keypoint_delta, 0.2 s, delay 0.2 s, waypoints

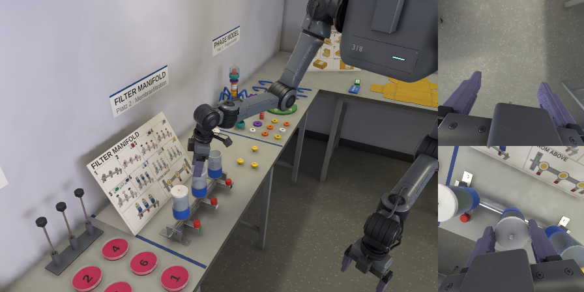R -81 713 921, -20 98 -2, -12 0 99, 56. L 411 843 564, 0 100 0, -65 0 76, 94. Base. Camera 904, 0 56 83, 100 0 0

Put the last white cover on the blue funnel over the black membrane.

R500499501503499483498499513 L500501500 B500500500
